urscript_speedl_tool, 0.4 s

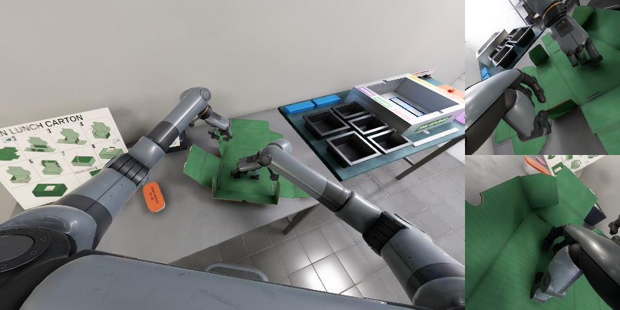R 57 645 380, 0 100 1, -98 0 19, 25, tips 17 18 107, 27 75 107, 6 44 74, -13 41 66. L -51 562 533, 0 100 -1, -100 0 3, 5, tips 17 -31 108, 25 -61 109, 6 -44 75, -13 -40 66. Base. Head 8 52. Camera 1445, 0 79 62, 100 0 0

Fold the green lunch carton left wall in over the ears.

speedl(in_tool([0.000, 0.001, 0.000, 0.00, 0.00, 0.00]), a=5) # right
rq_move(185) # right
set_thumb([0.000, 0.000, 0.000]) # right
set_index([0.000, 0.000, 0.000]) # right
set_middle([0.000, 0.000, 0.000]) # right
set_ring([0.000, 0.000, 0.000]) # right
speedl(in_tool([0.000, 0.005, 0.067, 0.00, 0.00, -0.02]), a=5) # left
rq_move(255) # left
set_thumb([0.000, -0.005, 0.000]) # left
set_index([-0.002, 0.016, 0.000]) # left
set_middle([0.000, 0.000, 0.000]) # left
set_ring([0.000, 0.000, 0.000]) # left
set_base([0.000, 0.000, 0.000])
set_head([0.00, 0.00])
